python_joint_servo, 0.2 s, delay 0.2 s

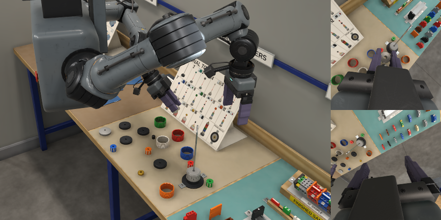R joints -34 137 45 112 -75 34 147, 446 -295 488, 0 0 -100, 0 -100 0, 94. L joints 73 48 -96 140 -47 -52 120, 381 61 289, 55 -41 -73, -59 -81 0, 25. Torso joints 578. Base. Camera -47 -1212 1160, 24 80 -55, 96 -27 3
right.servo_j([-0.588, 2.384, 0.778, 1.952, -1.304, 0.597, 2.568])
right.gripper.move(0.094)
left.servo_j([1.273, 0.842, -1.677, 2.445, -0.818, -0.915, 2.094])
left.gripper.move(0.025)
torso.move(0.578)
base.move(0.000, 0.000, 0.000)

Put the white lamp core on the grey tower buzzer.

right.servo_j([-0.588, 2.383, 0.778, 1.952, -1.304, 0.598, 2.567])
left.servo_j([1.381, 0.519, -1.605, 2.284, -1.133, -0.853, 2.469])
left.gripper.move(0.020)
